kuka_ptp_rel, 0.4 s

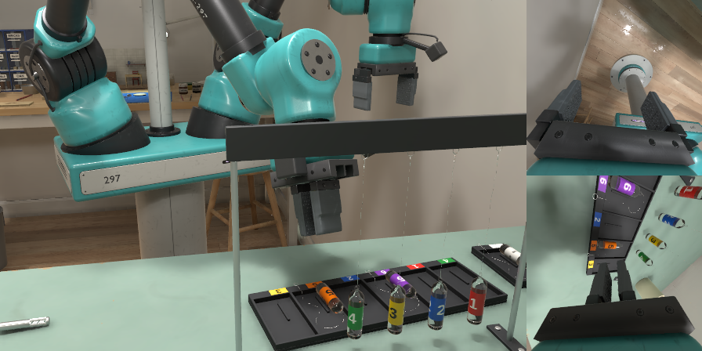R joints -19 51 110 -86 30 -10, 679 -24 97, 40 -8 -91, 89 29 36, 13. L joints -2 15 139 -39 33 37, 420 299 182, 0 0 -100, 0 -100 0, 94. Camera 1114 -333 329, -84 45 -31, 48 88 -1

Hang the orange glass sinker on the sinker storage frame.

R: PTP_REL {A1 -1.30, A2 1.59, A3 -4.19, A4 27.75, A5 0.33, A6 -46.17}
